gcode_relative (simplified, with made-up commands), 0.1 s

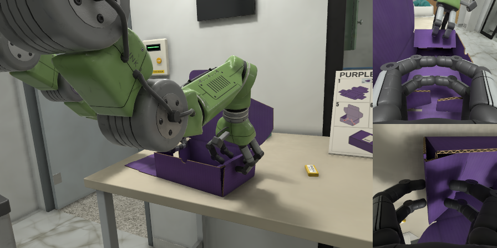R 476 -120 62, 28 20 -94, -1 98 20, 33, tips 19 -20 131, 18 29 127, -18 23 130, -18 -23 131. L 493 63 91, -4 -97 -26, -100 4 -2, 0, tips 19 8 128, 18 -5 127, -18 -6 127, -18 7 127. Base. Camera -179 -495 352, 76 61 -22, 62 -78 -6

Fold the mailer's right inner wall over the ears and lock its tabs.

T1 G91 G1 X-0.1 Y0.4 Z-5.8 A-2.3 B-1.5 C-0.5 S35.1
T1 M100 (thumb) 0.0 -4.6 0.1
T1 M100 (index) 0.0 2.0 0.4
T1 M100 (middle) 0.0 -2.2 0.0
T1 M100 (ring) 0.0 2.2 0.0
T2 M100 (index) 0.0 -1.3 1.3
T2 M100 (middle) 0.0 -1.6 0.1
T2 M100 (ring) 0.0 1.1 0.7
